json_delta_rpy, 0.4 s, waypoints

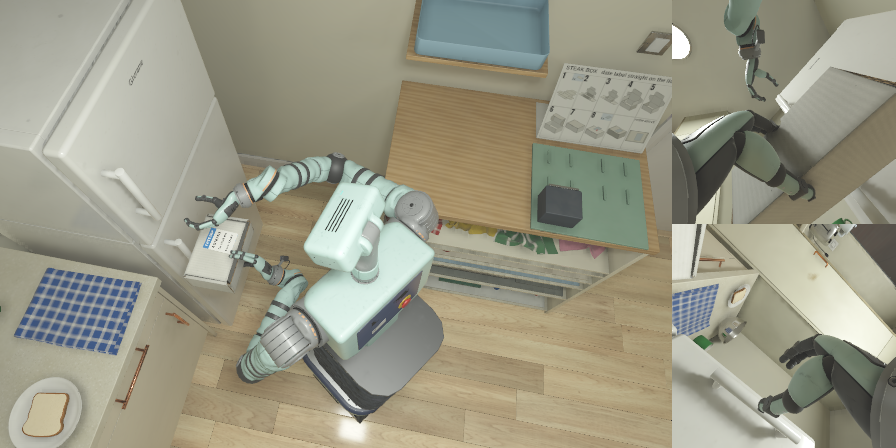R 432 204 1286, 81 58 -9, -58 81 1, 55, tips 12 6 105, 18 72 106, 3 73 105. L 385 183 1004, 81 58 0, 0 -1 -100, 70, tips 12 5 104, 17 -78 107, 4 -77 106. Base. Camera -192 285 2250, 33 -29 -90, -68 -73 -1

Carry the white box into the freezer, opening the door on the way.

{"right": {"position": {"x": 58.5, "y": 44.6, "z": -7.1}, "rotation": {"roll": -0.1, "pitch": -0.1, "yaw": 0.0}, "grip": 0.56, "thumb": {"thumb_x": 0.5, "thumb_y": 4.5, "thumb_z": 0.0}, "index": {"index_x": 0.0, "index_y": -2.7, "index_z": 0.0}, "middle": {"middle_x": 0.0, "middle_y": -3.2, "middle_z": 0.0}}, "left": {"position": {"x": 0.8, "y": 0.7, "z": 0.7}, "rotation": {"roll": 0.1, "pitch": -0.4, "yaw": 0.0}, "grip": 0.68, "thumb": {"thumb_x": 1.7, "thumb_y": -34.0, "thumb_z": 1.1}, "index": {"index_x": -0.9, "index_y": 20.1, "index_z": 0.4}, "middle": {"middle_x": -0.2, "middle_y": 14.4, "middle_z": -1.7}}}
